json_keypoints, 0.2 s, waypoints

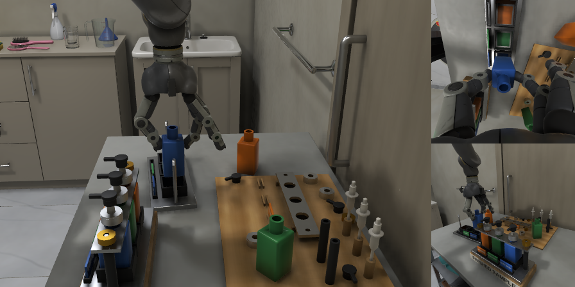R 462 297 140, 0 0 -100, 92 39 0, 38, tips 0 -32 175, 30 94 177, 0 30 177, -30 100 175. Camera 748 -539 537, -20 89 -42, 98 22 0
{"arm": {"points": [462.2, 297.6, 259.7, 435.7, 286.1, 139.7, 489.3, 308.6, 139.8], "thumb": [0.0, -31.5, 174.8], "index": [30.3, 94.4, 176.7], "middle": [0.0, 30.0, 177.5], "ring": [-30.3, 99.8, 174.7]}}

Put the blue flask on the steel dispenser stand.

{"arm": {"points": [461.0, 297.2, 253.6, 441.4, 289.0, 133.5, 481.7, 305.8, 133.7], "thumb": [0.0, 8.5, 156.3], "index": [30.3, 94.3, 176.8], "middle": [0.0, -28.4, 142.5], "ring": [-30.3, 99.5, 174.9]}}
